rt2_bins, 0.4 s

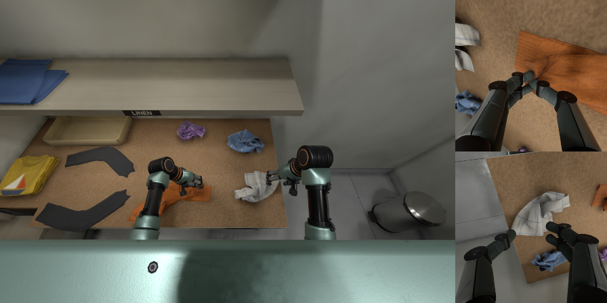R 381 -201 972, 9 17 -98, 9 98 18, 49, tips 0 -34 146, 12 32 146, -12 32 146. L 418 140 843, 6 -43 -90, -12 89 -44, 0, tips 0 6 146, 12 -4 147, -12 -3 146. Base. Head 0 58. Camera 122 0 1618, 53 0 -85, 0 -100 0

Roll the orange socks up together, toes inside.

0 128 128 128 128 128 128 157 128 128 128 128 128 128 128 128 128 126 126 128 126 128 124 255 128 128 128 128 128 128 128 128 128 128 128 128 128 128
